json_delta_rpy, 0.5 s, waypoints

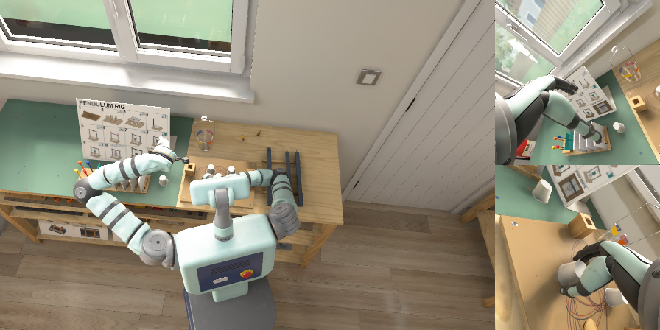R 438 -17 36, 0 -1 -100, 98 18 0, 50, tips 13 8 105, 20 70 105, 5 70 106. L 450 138 344, 18 0 -98, -98 0 -18, 81, tips 13 10 103, 20 -89 104, 5 -90 105. Base. Camera -348 122 1486, 50 -20 -84, -27 -96 7

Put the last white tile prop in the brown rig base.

{"right": {"position": {"x": 3.9, "y": -11.8, "z": 96.6}, "rotation": {"roll": 0.7, "pitch": 0.2, "yaw": -0.5}, "thumb": {"thumb_x": 0.1, "thumb_y": -0.9, "thumb_z": 0.0}, "index": {"index_x": 0.0, "index_y": 0.2, "index_z": 0.0}, "middle": {"middle_x": 0.0, "middle_y": 0.2, "middle_z": 0.0}}, "left": {"position": {"x": 37.7, "y": 20.2, "z": -76.0}, "rotation": {"roll": -0.3, "pitch": 4.9, "yaw": 4.8}, "grip": 0.69, "thumb": {"thumb_x": 0.2, "thumb_y": -13.7, "thumb_z": 1.3}, "index": {"index_x": -0.1, "index_y": 17.0, "index_z": 1.0}, "middle": {"middle_x": 0.0, "middle_y": 15.0, "middle_z": 0.0}}, "base": {"forward": 0.2, "left": -1.1, "turn_left": 0.1}}
